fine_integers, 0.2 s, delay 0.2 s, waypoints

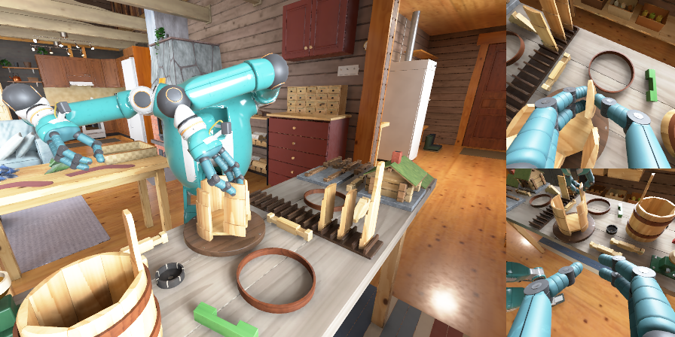R 426 -277 207, 31 70 -64, 91 -41 0, 23, tips 0 -20 146, 12 19 147, -12 20 147. L 552 70 157, 29 51 -81, 87 -49 0, 5, tips 0 11 144, 12 -10 146, -12 -11 146. Base. Camera 1045 46 364, -94 14 -31, 15 99 -1
42639,-27714,20717,-20931,-13596,-9775,2276,0,-2039,14560,1151,1944,14669,-1152,1951,14681,55212,7010,15722,-23494,-13710,-7636,454,0,1134,14440,1151,-1011,14642,-1151,-1050,14622,0,0,0

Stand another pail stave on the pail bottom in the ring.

42634,-27652,20770,-20825,-13693,-9726,2292,0,-2035,14566,1152,2013,14643,-1151,1962,14688,56109,3725,15258,-20865,-16639,-6809,0,0,-1674,12747,1152,1303,13471,-1151,1205,13469,-15,-34,-1
